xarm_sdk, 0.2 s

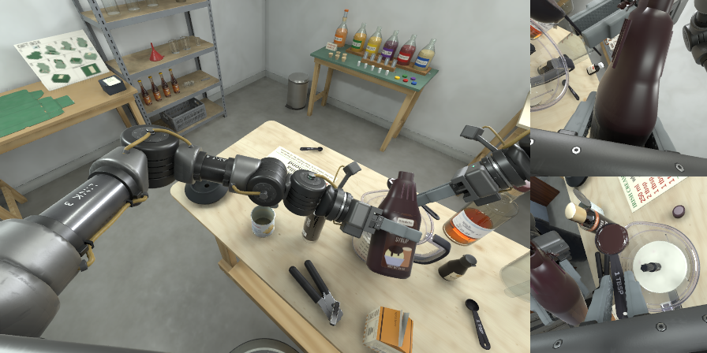R 450 -310 286, 7 58 -81, 66 -64 -40, 17. L 368 -248 285, -25 -95 -16, -66 5 75, 52. Base. Head 5 49. Camera 129 5 694, 66 6 -75, 9 -100 0
right.set_servo_cartesian([450.0, -309.6, 285.6, -153.5, -25.4, 33.7])
right.set_gripper_position(129)
left.set_servo_cartesian([367.7, -247.9, 285.3, 101.9, -40.0, -22.7])
left.set_gripper_position(404)
base.move(0.0, 0.0, 0.0)
head.move(4.9, 48.6)

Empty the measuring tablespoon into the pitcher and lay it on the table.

right.set_servo_cartesian([449.6, -308.4, 286.7, -136.3, -21.2, 26.8])
right.set_gripper_position(102)
left.set_servo_cartesian([383.0, -222.4, 281.4, 112.2, -54.9, -21.8])
left.set_gripper_position(368)
